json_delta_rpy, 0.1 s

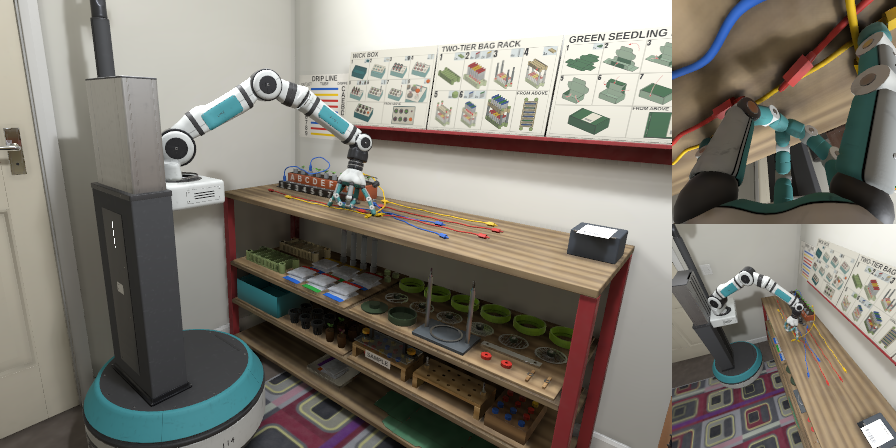R 561 -290 798, -32 -3 -95, -94 -8 33, 0, tips 0 -5 132, 103 -30 137, 6 4 133, -5 4 134, -102 -32 138. Base. Camera -623 -1312 1173, 71 65 -27, 68 -74 2

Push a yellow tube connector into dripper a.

{"arm": {"position": {"x": -0.2, "y": 0.6, "z": 0.2}, "grip": 0.02}}
